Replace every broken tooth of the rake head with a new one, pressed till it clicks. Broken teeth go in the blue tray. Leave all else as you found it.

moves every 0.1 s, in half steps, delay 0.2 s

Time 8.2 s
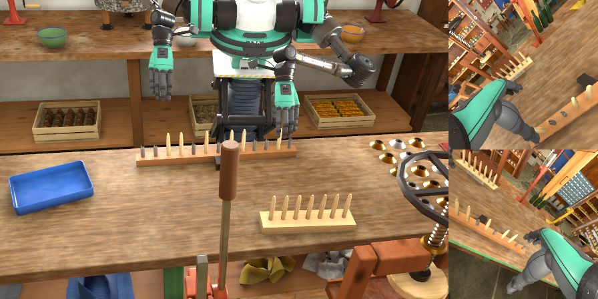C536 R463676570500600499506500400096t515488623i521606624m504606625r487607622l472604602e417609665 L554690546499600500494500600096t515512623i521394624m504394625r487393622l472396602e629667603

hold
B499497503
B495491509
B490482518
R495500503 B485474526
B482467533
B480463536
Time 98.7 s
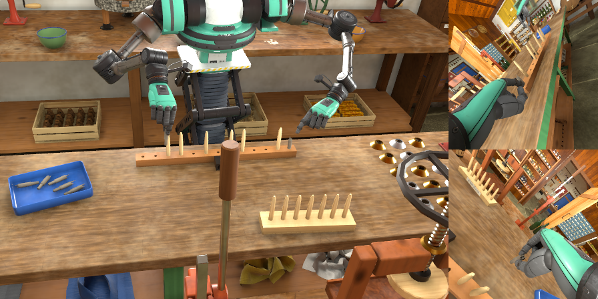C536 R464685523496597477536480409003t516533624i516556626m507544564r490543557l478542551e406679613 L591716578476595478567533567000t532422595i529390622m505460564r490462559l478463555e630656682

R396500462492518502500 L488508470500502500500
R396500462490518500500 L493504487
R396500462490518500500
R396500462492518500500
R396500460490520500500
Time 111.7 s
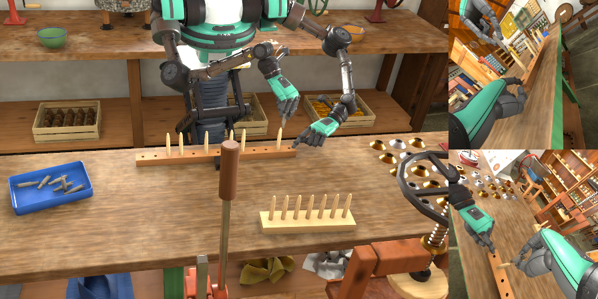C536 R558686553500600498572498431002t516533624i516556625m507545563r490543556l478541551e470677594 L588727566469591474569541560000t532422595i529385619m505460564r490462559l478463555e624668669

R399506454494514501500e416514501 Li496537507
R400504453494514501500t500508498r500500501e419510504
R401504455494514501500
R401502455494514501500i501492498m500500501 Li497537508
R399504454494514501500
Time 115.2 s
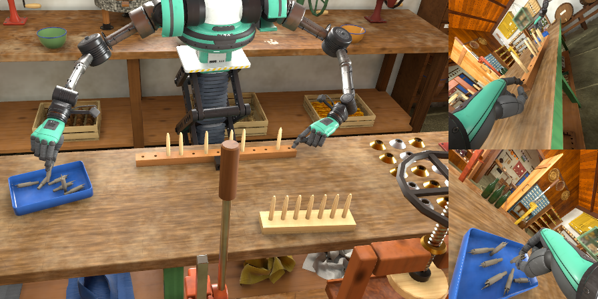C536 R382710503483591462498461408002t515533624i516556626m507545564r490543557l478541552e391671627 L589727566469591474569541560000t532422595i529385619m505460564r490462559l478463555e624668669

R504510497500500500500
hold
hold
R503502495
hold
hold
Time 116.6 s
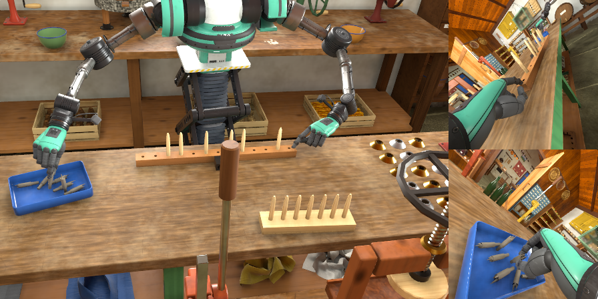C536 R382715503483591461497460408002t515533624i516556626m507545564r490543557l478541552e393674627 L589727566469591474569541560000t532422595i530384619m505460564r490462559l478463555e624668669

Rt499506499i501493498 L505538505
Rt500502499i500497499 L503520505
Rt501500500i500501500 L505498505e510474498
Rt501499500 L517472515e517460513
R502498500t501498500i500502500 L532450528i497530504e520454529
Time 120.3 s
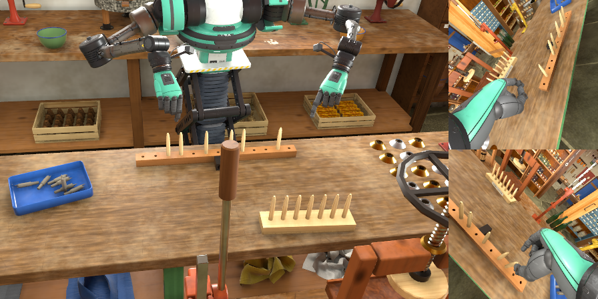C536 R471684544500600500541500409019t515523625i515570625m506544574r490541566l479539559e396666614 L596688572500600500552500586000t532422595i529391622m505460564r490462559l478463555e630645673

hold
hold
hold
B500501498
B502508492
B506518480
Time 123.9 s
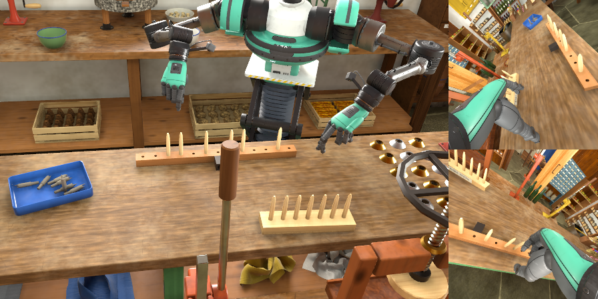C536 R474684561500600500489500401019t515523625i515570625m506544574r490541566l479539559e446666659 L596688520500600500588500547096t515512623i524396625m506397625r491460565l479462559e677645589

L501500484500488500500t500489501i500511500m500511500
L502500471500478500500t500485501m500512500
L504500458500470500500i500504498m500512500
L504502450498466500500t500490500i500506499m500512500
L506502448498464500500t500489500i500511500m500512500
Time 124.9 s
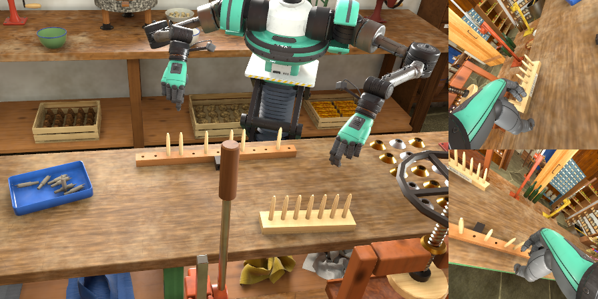C536 R474684561500600500489500401019t515523625i515570625m506544574r490541566l479539559e446666659 L597688503500600501562500579046t515485625i524421625m506425626r491460566l479461560e670645583

L506502448500462498500i500501500m500501500e466492474
L504502448500462498500t500496499i500504500m500503499r499500499l500500499e464490475
L504500448498462498500t500498500i500501500m500501500r499500500l501500500
L506502448498464498500t500496499i500502499m500502499
L506498448498464498500t499500500i500499500m500499500r500500501
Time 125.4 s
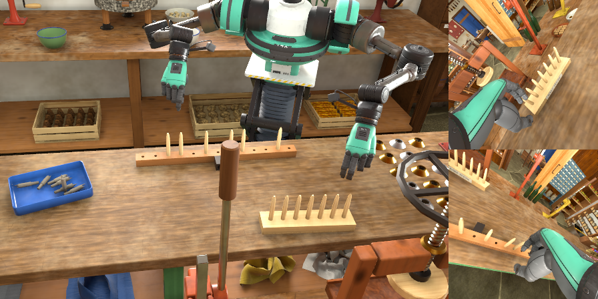C536 R474684561500600500489500401019t515523625i515570625m506544574r490541566l479539559e446665659 L598689489500600501531500595033t515478625i524430625m506430625r490459566l478461559e662644577

L505502456498464500500i500499500
L503502467498464500500t500501500
L503510475500474498500
L501520477500488498500
L501522484
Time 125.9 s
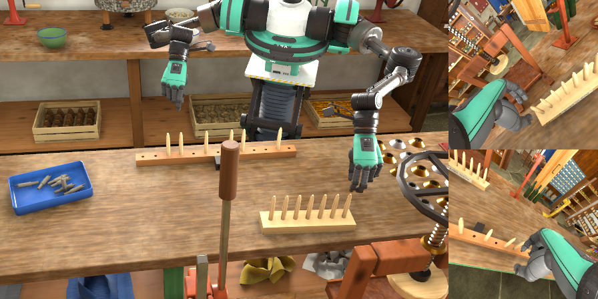C536 R474684561500600500489500401019t515523625i515570625m506544574r490541566l479539559e446665659 L599690477499600500498500600030t515476624i524430625m506430625r490460566l479461560e650644570

L500512492
hold
hold
hold
hold
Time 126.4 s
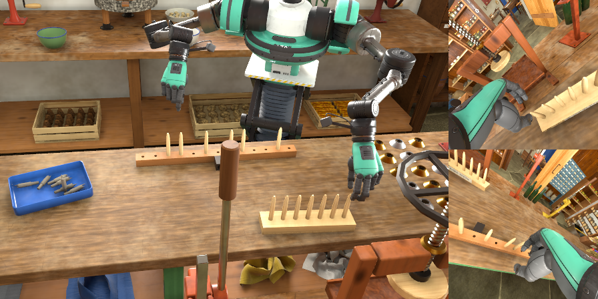C536 R474684561500600500489500401019t515523625i515570625m506544574r490541566l479539559e446665659 L599693473500600500492500600031t515476624i524430625m506430625r490460566l479461560e646645569

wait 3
L500498502
hold
L500498500
hold
hold
L498498502
L498496511500498500500
L498494519500494500500
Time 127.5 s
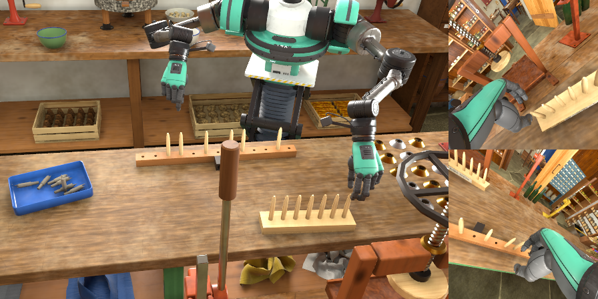C536 R474684561500600500489500401019t515523625i515570625m506544574r490541566l479539559e446665659 L599693473500600500492500600031t515476624i524430625m506430625r490460566l479461560e646645569

L499496515
hold
hold
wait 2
L498518500t500498500i500502500m500502500
L498538500i500501500m500501500
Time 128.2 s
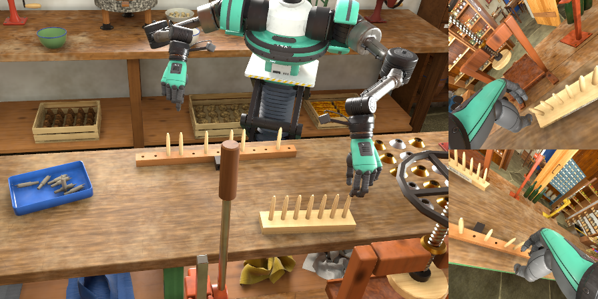C536 R474684561500600500489500401019t515523625i515570625m506544574r490541566l479539559e446665659 L599692476500600500490500599031t515476624i524430625m506430625r490460566l479461560e648645569

L498558500t500493499i500503499m500503499r500500498l500500498e498516502
L498566500t500501500i500499500m501500500r500501500l499500500e496518501
L498558500t500497500i500502500m500502500r500500499l500500499
L500542502t500501501i500500501m500501501r500500501l500500501
L500520502t500499500
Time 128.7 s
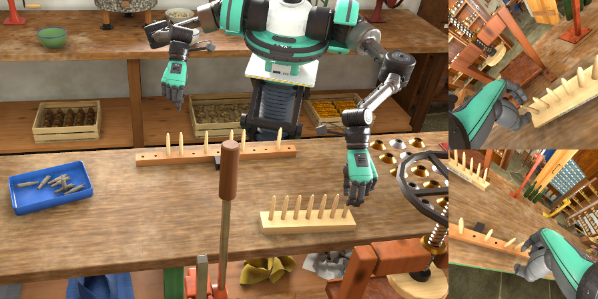C536 R474684561500600500489500401019t515523625i515570625m506544574r490541566l479539559e446666659 L598703476500600500490500599024t515472624i524432625m506433625r490460565l479461559e647648569

Lt500494498i500503499m500503499r500500499l501500499
Lt500501500i500501500m500499500r500500501l501500500
Lm500499500r500500501
Lt500498501i498502500m499503500r500500501l500500501
Lt500495500i498505499m499505498
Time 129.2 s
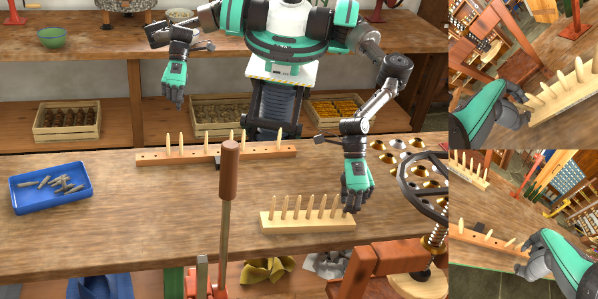C536 R474684561500600500489500401019t515523625i515570625m506544574r490541566l479539559e446666659 L598709476500600500490500599021t515470624i524434625m506434625r490460566l479461559e646651569

Li499505499m499505498
Lt500494500i500505499m499505498
Lt501494500i500505499m499505498
Lt501494499i499505498m499505497
Lt501492498i499505498m500505497
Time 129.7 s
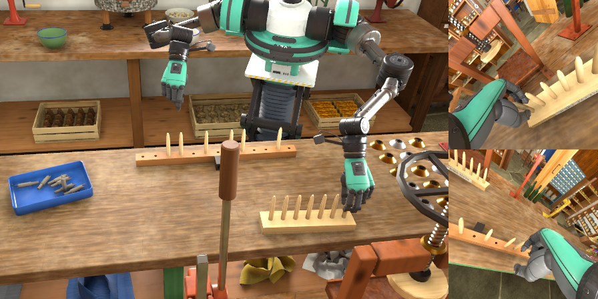C536 R474684561500600500489500401019t515523625i515570625m506544574r490541566l479539559e446666659 L598709476500600500490500599010t515465624i522440624m505440623r490460566l479461560e646651569

Lt501490497i499505498m500505497
Lt500490497i500505498
hold
Lt499490496
Lt499490497
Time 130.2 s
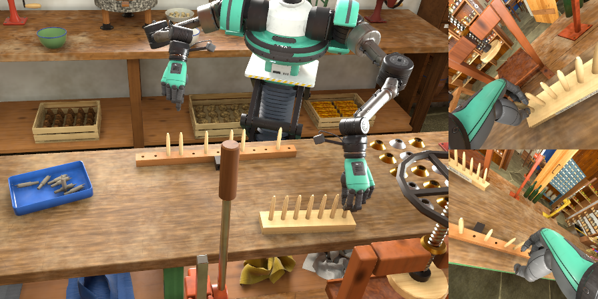C536 R474684561500600500489500401019t515523625i515570625m506544574r490541566l479539559e446666659 L598709476500600500490500599004t516462624i522443623m504443621r490460566l479461560e646651569

hold
L500496500
L500480500
L500460502
L498446519
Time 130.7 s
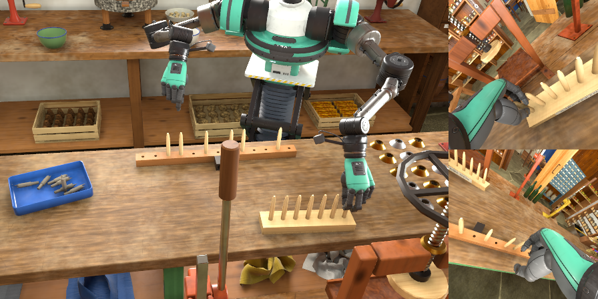C536 R474684561500600500489500401019t515523625i515570625m506544574r490541566l479539559e446666659 L598709476500600500490500599004t516461624i522443623m504442621r490460566l479461560e646651569

L494442538
L487460566500506500500
L477484588500514500500e557488529
L466498601502522500500e553492530
L458498605504528499500e544496528
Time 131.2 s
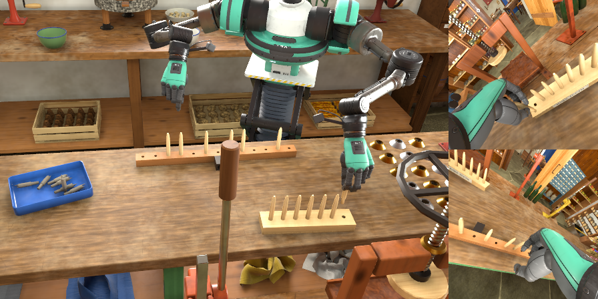C536 R474684561500600500489500401019t515523625i515570625m506544574r490541566l479539559e446666659 L597697486500600500493500600004t516461624i522443623m504442621r490460566l479461560e653647572

L454500605506530499500e538498525
L452498606504532501500e531496522
L453498608504532501500
L455498607504532499500
L455500607506532499500
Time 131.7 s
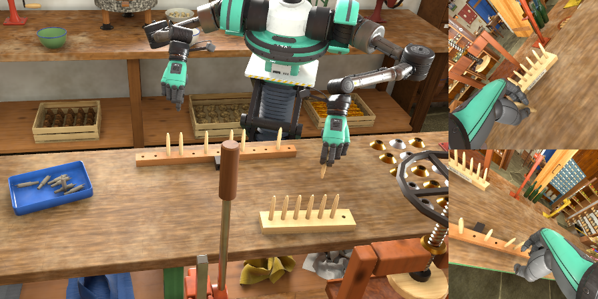C536 R474684561500600500489500401019t515523625i515570625m506544574r490541566l479539559e446665659 L586696514501600501518499598004t516461624i522443623m504442621r490460566l479461560e665645579

L452498606506532501500
L457498599504530501500
L462500594504528499500e502496502
L469502588502518500500e498496498
L476504581e493502495
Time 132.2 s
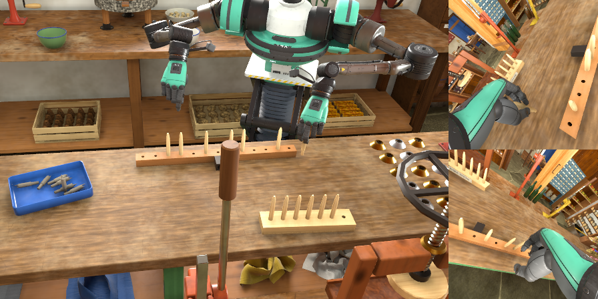C536 R474684561500600500489500401019t515523625i515570625m506544574r490541566l479539559e446665659 L575696541502600503544497590004t516461624i522443623m504442621r490460566l479461560e669646582

L484514560e493508495
L490520539
L495520517
L499516506
L500508500
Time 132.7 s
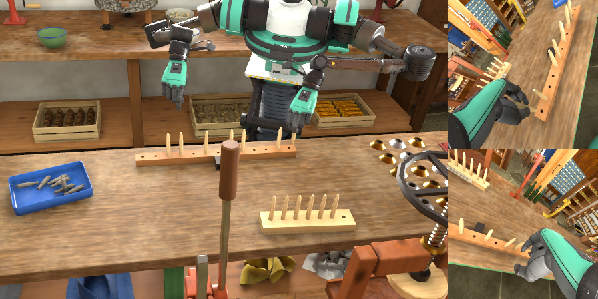C536 R474684561500600500489500401019t515523625i515570625m506544574r490541566l479539559e446665659 L570699558502600503549496587004t516461624i522443623m504442621r490460566l479461560e668646581

hold
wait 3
L498500502
L497502505
L493504507
L491504508
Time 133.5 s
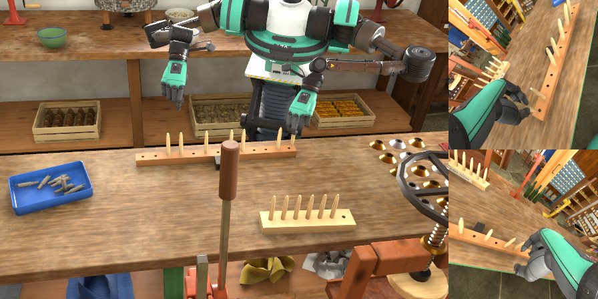C536 R474684561500600500489500401019t515523625i515570625m506544574r490541566l479539559e446665659 L570701558502600504549496587004t516461624i522443623m504442621r490460566l479461560e668647581

L493506506
L496508503
L500510500
L500510498
L502510498
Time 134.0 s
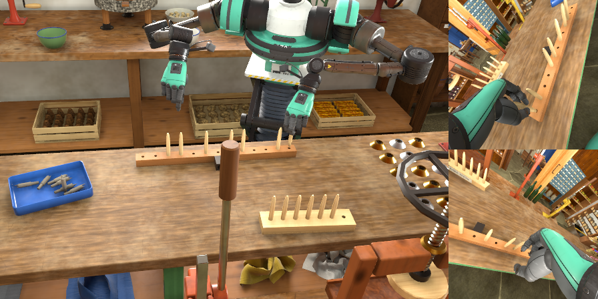C536 R474684561500600500489500401019t515523625i515570625m506544574r490541566l479539559e446665659 L569703559502600504549496587004t516461624i522443623m504442621r490460566l479461560e666649580

L502510498
L502512500500500502500
L502512500503500504500
L502510502
L502510500500500502500
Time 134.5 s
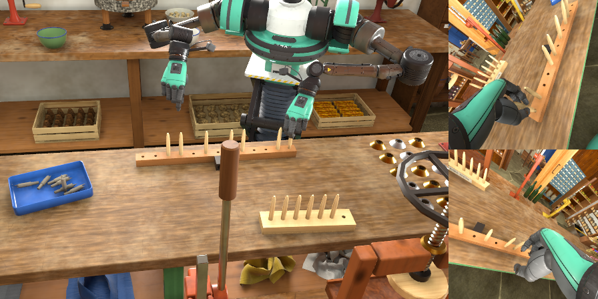C536 R474684561500600500489500401019t515523625i515570625m506544574r490541566l479539559e446665659 L569706559502600504549496587004t516461624i522443623m504442621r490460566l479461560e666650580

L500512500500500502500
L500508500
hold
hold
Lt500493498i500503499m500503498
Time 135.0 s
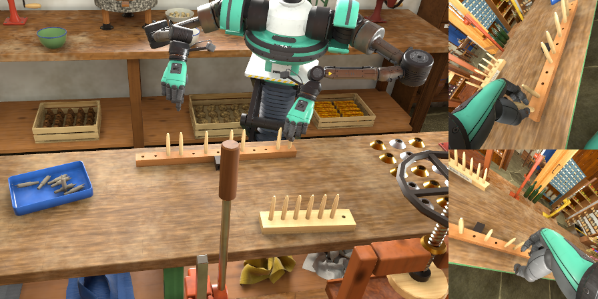C536 R474684561500600500489500401019t515523625i515570625m506544574r490541566l479539559e446665659 L569709559500600505549496587004t516461624i522443623m504442621r490460566l479461560e667651581

Lt500498500i500501500m500501500
Lt500501500i500499500m500499500
Lt500501500i500498500m500499500
Lt500502500i500498500m500498500
Lt500503500i500497500m500497500
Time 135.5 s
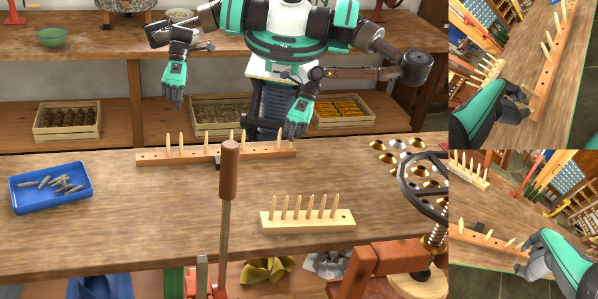C536 R474684561500600500489500401019t515523625i515570625m506544574r490541566l479539559e446665659 L569709559500600505549496587006t516463624i522442623m504441622r490460566l479461560e667651581

Lt500509500i500493501m500492501
Lt500512500i501490502m501490503
Lm502492503
Li501497501m502497502
hold
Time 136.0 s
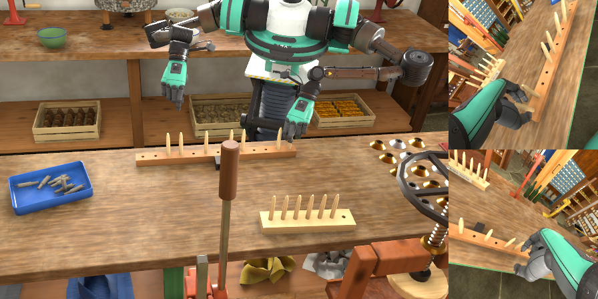C536 R474684561500600500489500401019t515523625i515570625m506544574r490541566l479539559e446665659 L569709559500600505549496587026t515473624i523433625m504431624r490460566l479461560e667651581

Li501500500
hold
Li500499500
L500494500
L500474500
L502450500
L501422496e504464497
L505410483500498500500e504458497
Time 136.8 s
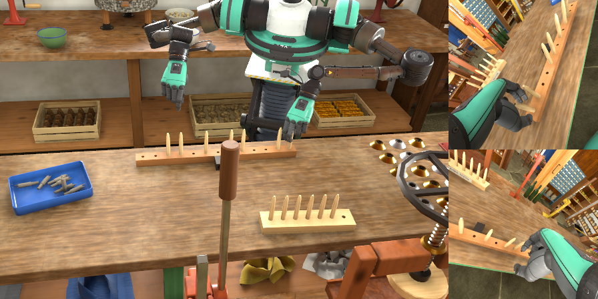C536 R474684561500600500489500401019t515523625i515570625m506544574r490541566l479539559e446665659 L569706559500600505549496587031t515476624i524430625m506430625r490460566l479461560e667650581

L514432450500490500500e502470500
L523466416500482498500e500486498
L528488396498476498500e495496495
L530498390498476498500e490500492
L530502390498476500500e485500489
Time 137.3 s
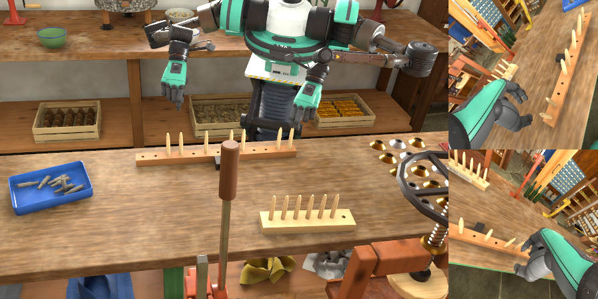C536 R474684561500600500489500401019t515523625i515570625m506544574r490541566l479539559e446666659 L572689549500600505543496590031t515476624i524430625m506430625r490460566l479461560e668643581

L530502390498476498500
L530500390496476499500
L528500390496476499500
L528502390496476499500
L530502390496476499500e458498474
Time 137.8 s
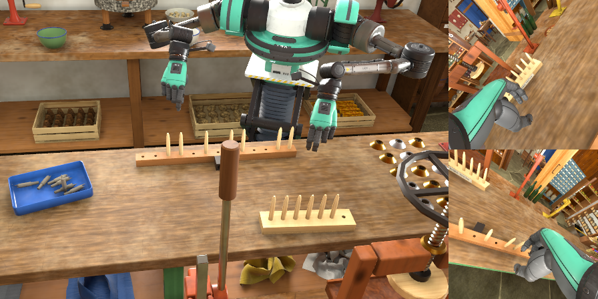C536 R474684561500600500489500401019t515523625i515570625m506544574r490541566l479539559e446666659 L579689519500600504522497597031t515476624i524430625m506430625r490460566l479461560e663643577

L530500390496476499500e452496473
L528500390496476499500e443498471
L526502399496476499500e439500474
L523506414496478499500e440502476
L516514438496486499500
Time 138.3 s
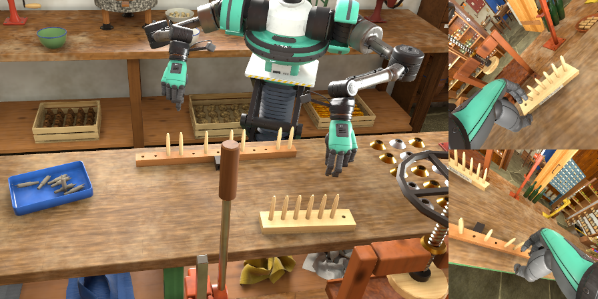C536 R474684561500600500489500401019t515523625i515570625m506544574r490541566l479539559e446665659 L586689490499600502501498600031t515476624i524430625m506430625r490460566l479461560e651643571

L509522463
L503516485
L501506496
hold
L500500500500500500500
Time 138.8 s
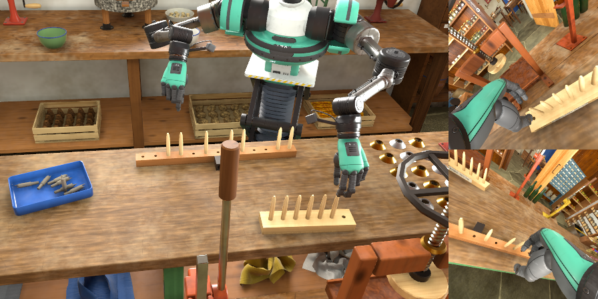C536 R474684561500600500489500401019t515523625i515570625m506544574r490541566l479539559e446666659 L590693475500600500490499599031t515476624i524430625m506430625r490460566l479461560e641644567

hold
hold
L500502502t500499500
L498518502i500499500m501499500
L498536502t500494499i500501500m501501500r500500499l500500499
L500556500t500498500l501500500
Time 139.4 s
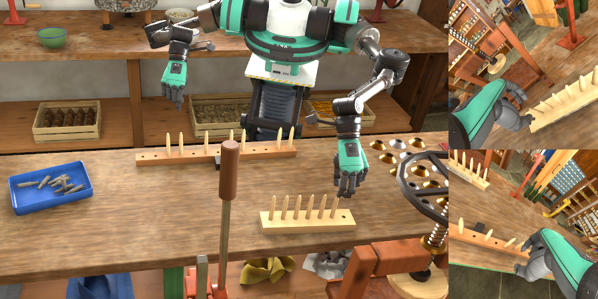C536 R474684561500600500489500401019t515523625i515570625m506544574r490541566l479539559e446665659 L590693475500600500490500599031t515476624i524430625m506430625r490460566l479461560e641644567

L500564500t500499500i500500501m500500501
L500558502t500495499i500502500m500502500r500500499l500500499
L500540502t499500500i501500500m499500500r500500501l499500500
L500520502t500496499i500503499m500503499r500500499l500500499
L500506500t500503501i500502500m500502500r500500501l500500501
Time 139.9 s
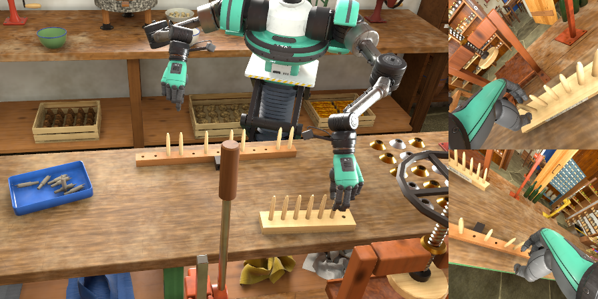C536 R474684561500600500489500401019t515523625i515570625m506544574r490541566l479539559e446666659 L590707475500600500490500599026t515472624i524431626m507431625r490460566l479461559e640650567

Lt500499500m500501500r500499500l501500500
Lt500503501r500500501l500500501
Lt500495500i498502500m499503500
Lt500494500i498505499m499505498
Li499505499m499505498
Lt501493499i500505498m499505498
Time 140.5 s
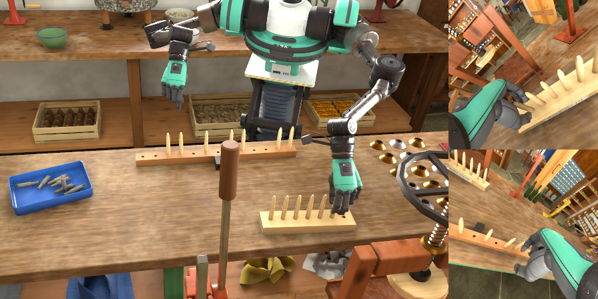C536 R474684561500600500489500401019t515523625i515570625m506544574r490541566l479539559e446665659 L590709475500600500490500599023t515471624i523434625m506433625r490460566l478461560e639652568

Lt501493499i500505498m499505498
Lt501493499i499505498m499505498
Lt501493499i499505498m500505498
Lt501492498i499505498m500505498
Lt500490497
